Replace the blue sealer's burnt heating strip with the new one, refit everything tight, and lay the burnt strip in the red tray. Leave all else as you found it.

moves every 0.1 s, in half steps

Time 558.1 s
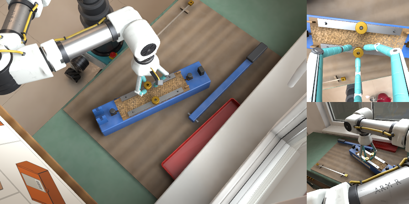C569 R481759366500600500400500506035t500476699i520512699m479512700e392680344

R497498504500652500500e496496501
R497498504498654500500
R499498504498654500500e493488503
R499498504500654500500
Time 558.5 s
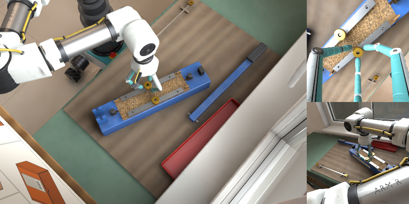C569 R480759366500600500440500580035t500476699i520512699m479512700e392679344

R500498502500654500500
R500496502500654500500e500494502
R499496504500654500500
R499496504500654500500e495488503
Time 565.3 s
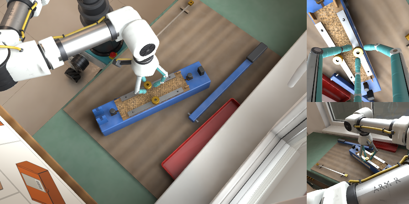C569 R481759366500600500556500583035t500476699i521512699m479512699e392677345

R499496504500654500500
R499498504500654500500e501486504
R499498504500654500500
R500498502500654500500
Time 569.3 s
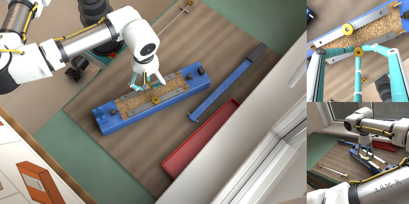C569 R481759366500600500407500537020t500484698i516508699m487509699e392680344

R498496502500344500500t500515495i477487490m524492491
R498496502500376500500t500507498i488494496m512496496
R498496500500424500500t500499500i499500500m499500500
Ri501500500m499501500
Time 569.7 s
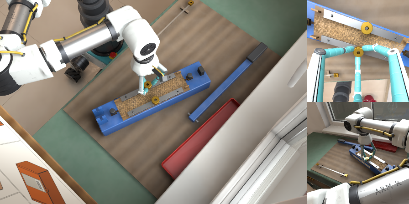C569 R481759366500600500404500473023t500483698i517509700m485508699e392682344

Rt500499500i502500500m499502500
Rt500499500i502500500m500502500
Rt500497500i503501500m499502500
Rt500497500i503502500m499502500
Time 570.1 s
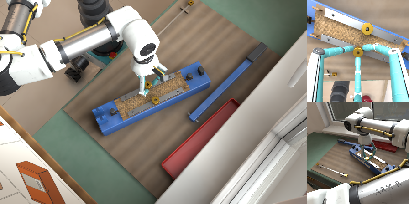C569 R480759366500600500404500472028t500480698i519510700m483510699e392682344

hold
R499498504498512500500m498502500e500494502
R499498504498554500500t500499500i500501500m497501500
R499496504498602500500t500498501
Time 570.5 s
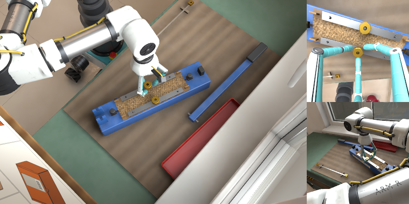C569 R480759366500600500401500487033t500478699i521511700m480512699e392681344

R499496504500636500500e496496501
R500498502500650500500
R502498502500654500500t500499500e498492502
R502498502500654500500
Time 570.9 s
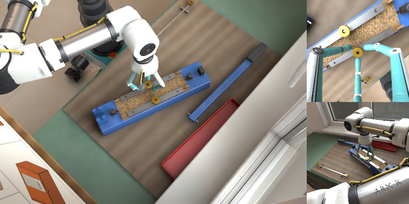C569 R481759366500600500425500566035t500476699i521512700m480512699e392680344

R499498504498654500500e497486504
R499498504498654500500
R499498504500654500500
R500496502500654500500e500494502
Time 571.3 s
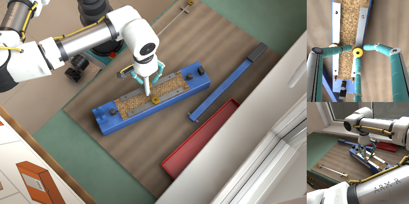C569 R481759366500600500503500600035t500476699i521512700m480512699e392678345

R500496502500654500500
R500496502500654500500e501486504
R499498504500656500500
R499498504500656500500
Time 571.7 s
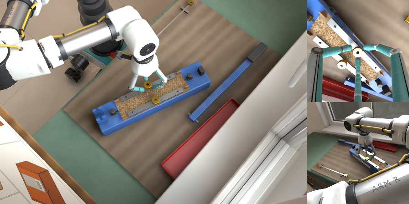C569 R481759366500600500580500560035t500476699i521512700m480512699e392676345

R499498504500654500500e500494502
R499498504500654500500
R500498502500654500500e497488504
R500498502498654500500
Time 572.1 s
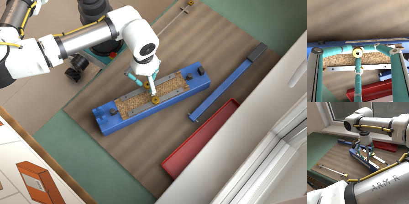C569 R480759366500600500597500476035t500476699i521512700m480512699e392675345

R500496502498654500500
R500496502498654500500e497490504
R499496504500656500500
R500498502500656500500e499488504
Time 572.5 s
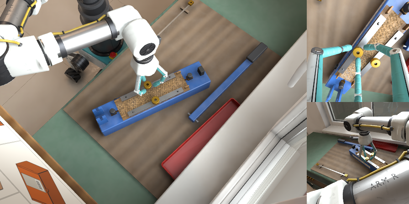C569 R480759366500600500543500410035t500476699i521512700m480512699e392672346

R502496502500654500500
R500498502498654500500t500503500i497499500m502498500e497488504
R499498504498654500500t500505500i495498500m504497500
R499498504498644500500e497490504
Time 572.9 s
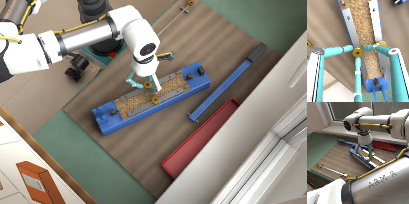C569 R481759366499600500457500410028t500480699i517510700m482510699e393670347

R499498504500600500500t500505500i496497500m504498500
R500496502500542500500t500505500i496497500m504498500
R500496502500464500500t500500501i499500500m504498500e494502499
R500496502500404500500t500504499i494497498m505497498
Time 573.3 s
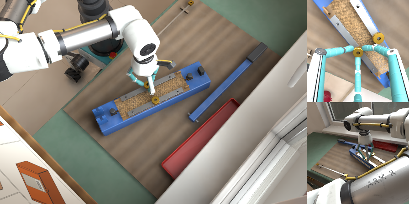C569 R481759366499600500441500419024t500481700i516510700m484509700e393669347

R500498502500364500500t500512495i485492494m514492494
R500498502500350500500t500515495i482488493m518492493e493516494
R500496502500346500500t500514495i482487492m519493493
R500496502500346500500t500515495i481485492m522493492
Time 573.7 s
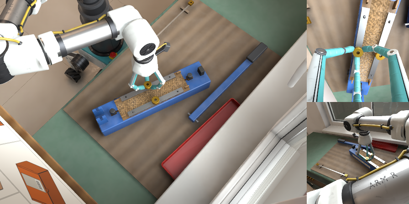C569 R480759366499600500522500402021t500484699i514510699m484506699e392671347

R500496502500346500500t500517494i478484490m525492491e495518495
R502496502500346500500t500518493i477483489m526492490
R501496504500346500500e496510497
R501496504502346500500i477483489
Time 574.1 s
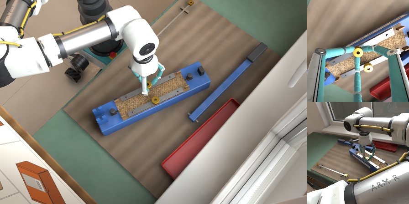C569 R480759366500600499589500455020t500484698i515509699m485507699e392674346

R501496504502346500500
R501496504500344500500e495512497
R501496504500344500500
R501496504500344500500t500517494i478482489m526493490
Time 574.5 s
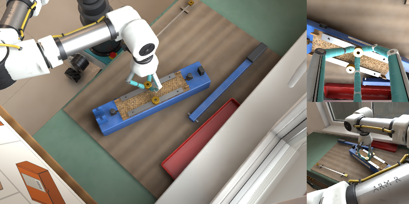C569 R480759366500600500591500541020t500484698i515509699m485507699e392675345

R501496504500346502500e499514496
R499496506500346500500
R499496506500346500500e496506499
R499496506500344500500
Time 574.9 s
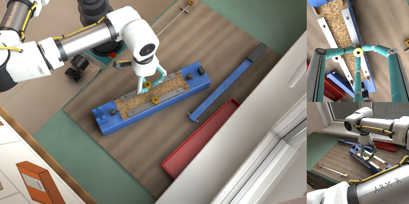C569 R481759366500600500526500597020t500484698i516508699m487508699e392678345

R499496506500344502500
R497496505500346502500i476484489e498510498
R497496505500346500500
R497496504500346500500
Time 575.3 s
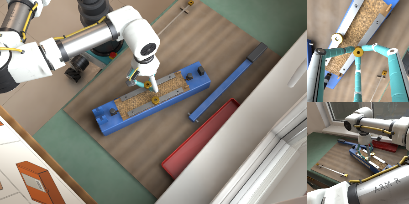C569 R481759366500600500441500581020t500484698i516508699m487508699e392679344

R497496504500344500500e496514497
R498496502500346500500
R498496502500346500500i475485489e496506499
R498496502500356500500t500512496i482489493m517494494
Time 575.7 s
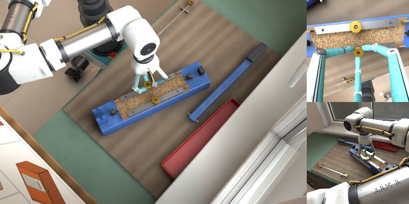C569 R481759366500600500400500506020t500484698i516508699m487508699e392681344

R498496502500400500500t500503499i495497498m505498498
R498496500500446500500t500499500i501500500m500501500
Rt500499500i501500500m499501500
Rt500499500i502500500m499502500
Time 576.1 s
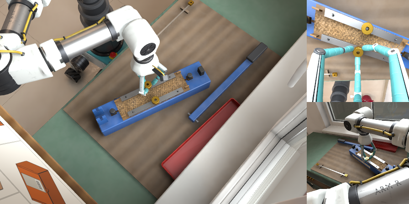C569 R480758366499600500404500472025t500482699i517509700m484509699e392681344

R500496502t500498500i503501500m499502500
Rt500497500i504502500m498503500
Rt500497500
Rm498501500
